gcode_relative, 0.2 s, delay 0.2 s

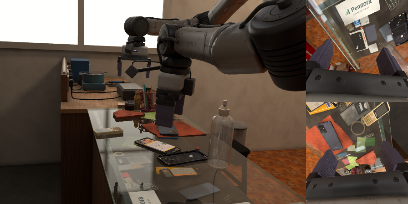R 369 -492 1014, 2 1 -100, 97 -24 2, 94. L 377 -31 977, 2 -7 -100, -54 -84 5, 94. Base. Camera 615 634 1158, -27 -94 -21, -96 27 5

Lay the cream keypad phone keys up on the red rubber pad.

M100 (base) 12.7 0.0 0.0
